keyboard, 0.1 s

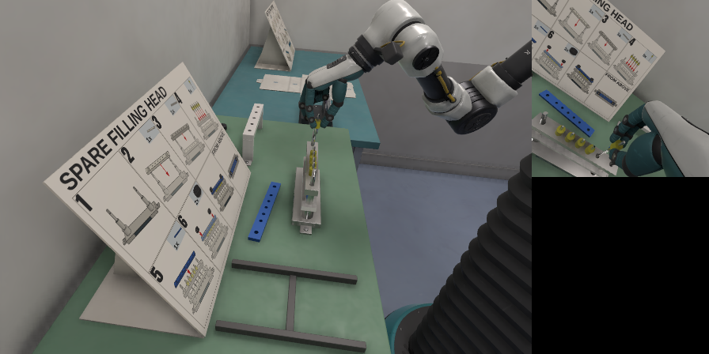R 127 296 618, -4 100 -2, -99 -4 13, 6, tips 15 36 124, 24 56 126, 6 57 125, -10 42 56, -22 41 51. Base. Camera 470, 3 59 81, 100 -6 0

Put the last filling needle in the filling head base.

> f3 x6
